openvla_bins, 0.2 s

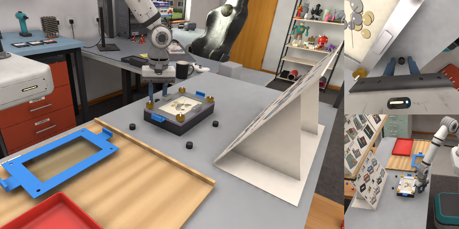R -53 -53 843, -6 88 47, -99 1 -15, 34. Base. Camera 369, 6 -88 -47

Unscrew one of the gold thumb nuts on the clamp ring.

129 118 123 127 146 138 80 128 128 128
